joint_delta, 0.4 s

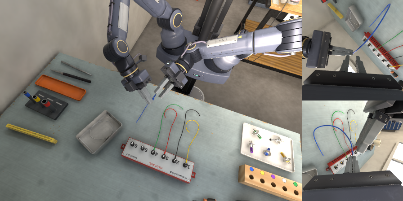R joints 19 37 34 84 6 49 2, 567 -72 1061, 19 70 -68, -7 70 71, 0. L joints -5 43 42 119 -137 63 167, 521 -48 1070, 91 -24 -33, -7 70 -71, 20. Torso joints 525. Camera 861 47 1623, -46 -17 -87, -44 89 6

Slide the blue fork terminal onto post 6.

R499500500498500502501501 L510519507490483503490494 T499
